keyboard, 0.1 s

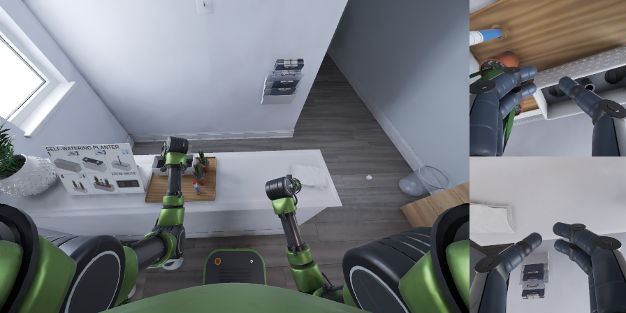R 226 740 343, 0 87 50, -100 0 0, 13, tips 0 -16 145, 12 15 146, -12 15 146. L -293 755 433, 2 100 0, -93 2 37, 26, tips 0 22 145, 12 -21 146, -12 -21 146. Base. Head 0 56. Camera 910, 0 83 56, 100 0 0

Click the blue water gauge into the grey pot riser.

L> d15 r7 s15 e1 x1
